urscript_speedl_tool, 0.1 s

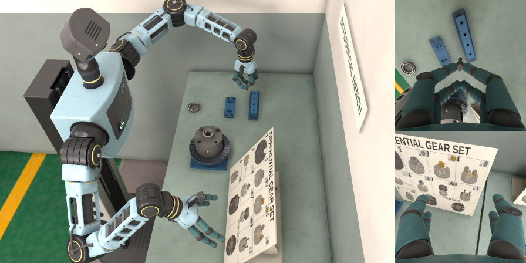R -35 963 507, 71 70 9, 12 0 -99, 112, tips 18 -66 131, 19 65 131, -19 65 132, -19 -66 131. L 116 1050 1176, 1 100 0, 89 -1 -45, 7, tips 19 11 130, 19 -12 130, -19 -5 128, -19 6 128. Base. Camera 1223, -6 75 66, 100 8 0

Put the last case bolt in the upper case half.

speedl(in_tool([0.000, 0.000, 0.000, 0.00, 0.00, 0.00]), a=5) # right
rq_move(1) # right
set_thumb([0.000, 0.000, 0.000]) # right
set_index([0.000, 0.000, 0.000]) # right
set_middle([0.000, 0.000, 0.000]) # right
set_ring([0.000, 0.000, 0.000]) # right
speedl(in_tool([-0.260, -0.061, -0.045, 0.01, -0.01, -1.37]), a=5) # left
rq_move(255) # left
set_thumb([0.000, 0.000, 0.000]) # left
set_index([0.000, 0.000, 0.000]) # left
set_middle([0.000, 0.000, 0.000]) # left
set_ring([0.000, 0.000, 0.000]) # left
set_base([0.000, 0.000, 0.00])
